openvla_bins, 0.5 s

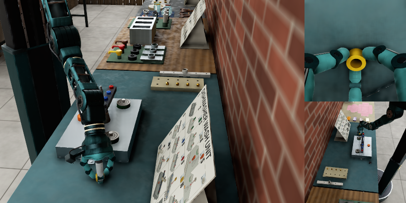R -165 234 987, 0 87 49, -25 -47 85, 24, tips 0 -19 153, 18 10 153, -18 10 153. Base. Camera 1504, 0 -87 -49

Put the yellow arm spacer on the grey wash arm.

133 100 117 127 127 130 12 128 134 124 120 124 123 136 124 122 128 128 128
